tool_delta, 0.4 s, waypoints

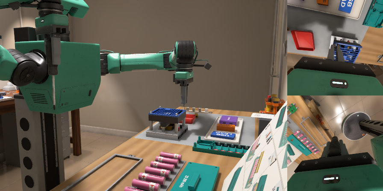R -259 5 710, -1 100 0, -71 -1 70, 29. L 167 176 1002, 0 100 0, -42 0 -91, 8. Base. Camera 309, 0 15 99, 100 1 0

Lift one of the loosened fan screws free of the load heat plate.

R500500500500500500471 L485504495500500500492 B500500500
